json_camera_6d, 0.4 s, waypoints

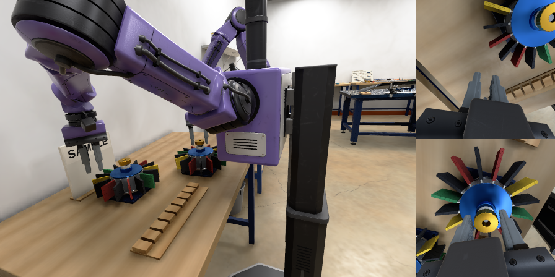R -36 11 849, 7 95 29, 99 -9 6, 47. L -317 78 568, 7 96 29, 88 -20 44, 19. Base. Camera 1231, -7 -95 -29
{"right": {"position": [-0.036, 0.011, 0.849], "rotation": [-0.082, -0.282, 0.956, 0.994, -0.095, 0.058], "gripper": 0.047}, "left": {"position": [-0.317, 0.078, 0.568], "rotation": [-0.472, -0.221, 0.853, 0.879, -0.197, 0.435], "gripper": 0.019}, "base": [0.000, 0.000, 0.000]}

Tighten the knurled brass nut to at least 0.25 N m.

{"right": {"position": [-0.036, 0.011, 0.849], "rotation": [-0.907, -0.055, 0.418, 0.415, -0.292, 0.862], "gripper": 0.047}, "left": {"position": [-0.317, 0.078, 0.568], "rotation": [-0.472, -0.221, 0.853, 0.879, -0.196, 0.435], "gripper": 0.019}, "base": [0.000, 0.000, 0.000]}
